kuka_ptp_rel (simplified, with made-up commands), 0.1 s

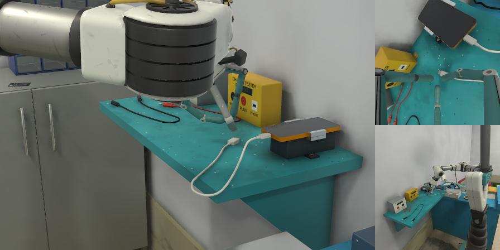R joints 88 45 -81 114 -116 74 49, 592 -59 30, 48 19 -86, -80 -31 -51, 19, tips 0 -17 167, 14 9 168, -13 8 167. Torso joints 273. Camera 189 -1012 375, 29 91 -31, 95 -31 -1

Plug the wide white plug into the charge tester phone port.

PTP_REL {A1 -0.12, A2 1.39, A3 -0.01, A4 0.39, A5 1.08, A6 -0.81, A7 -2.14}
GRIP(18.4)
